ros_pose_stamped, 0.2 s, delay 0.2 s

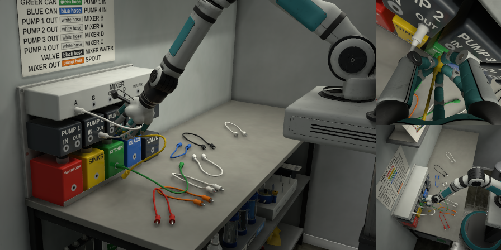R 731 100 192, 63 -2 -78, -26 -95 -18, 13, tips 0 -14 143, 19 -6 146, 8 10 143, -8 14 144, -15 -7 144. Base. Camera -115 1213 641, 46 -84 -29, -87 -49 3
pose: {position: {x: 0.7311, y: 0.1004, z: 0.1920}, orientation: {x: -0.930, y: 0.154, z: -0.332, w: 0.044}}
gripper: {position: 0.0126}
thumb: {thumb_x: 0.0000, thumb_y: -0.0136, thumb_z: 0.1434}
index: {index_x: 0.0192, index_y: -0.0061, index_z: 0.1459}
middle: {middle_x: 0.0077, middle_y: 0.0103, middle_z: 0.1431}
ring: {ring_x: -0.0082, ring_y: 0.0142, ring_z: 0.1435}
little: {little_x: -0.0150, little_y: -0.0072, little_z: 0.1440}
base: {forward: 0.0000, left: 0.0000, turn_left: 0.000}

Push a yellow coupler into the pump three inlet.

pose: {position: {x: 0.7306, y: 0.0979, z: 0.1919}, orientation: {x: -0.930, y: 0.154, z: -0.331, w: 0.045}}
gripper: {position: 0.0003}
thumb: {thumb_x: 0.0000, thumb_y: -0.0053, thumb_z: 0.1384}
index: {index_x: 0.0001, index_y: -0.0010, index_z: 0.1339}
middle: {middle_x: -0.0003, middle_y: 0.0002, middle_z: 0.1351}
ring: {ring_x: -0.0009, ring_y: 0.0021, ring_z: 0.1354}
little: {little_x: 0.0003, little_y: -0.0001, little_z: 0.1338}
base: {forward: 0.0001, left: 0.0001, turn_left: 0.000}
